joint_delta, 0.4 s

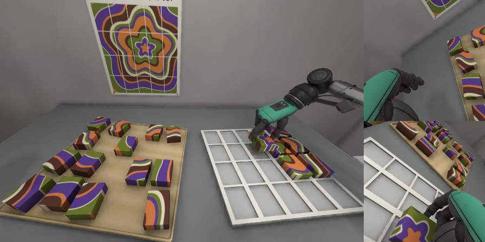R joints 96 77 -77 86 124 -87 -73, 483 -368 82, 0 0 -100, 9 100 0, 33, tips 15 14 124, 15 80 125, 6 45 63, -10 43 56, -22 42 51. L joints 126 92 -80 117 89 -87 26, 444 385 226, 0 0 -100, -100 -1 0, 96, tips 15 12 123, 21 -106 124, 4 -106 125, -13 -107 122, -28 -104 102. Torso joints 184. Base. Head -10 23. Camera 181 -16 387, 81 -16 -56, -17 -98 3

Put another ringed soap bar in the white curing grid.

R487499497501498507484484t501515498i501485498r500500500l501499501 B500500500
